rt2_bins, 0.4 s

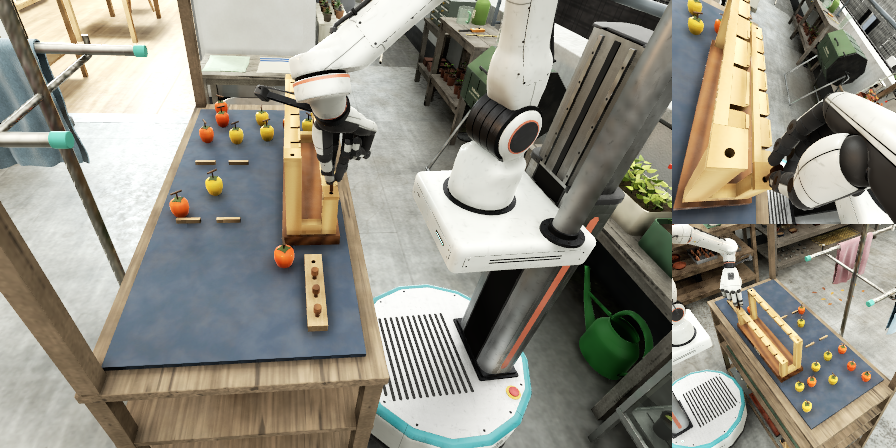R 416 -12 1009, 1 0 -100, -51 -86 0, 0, tips 21 57 176, 35 82 178, 8 74 176, -14 61 80, -31 60 72. Base. Camera 536 713 1484, -14 -75 -64, -99 14 6

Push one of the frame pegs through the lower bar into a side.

0 129 128 117 128 128 128 255 128 129 128 127 127 128 128 129 129 128 128 128 128 128 128 128 128 128
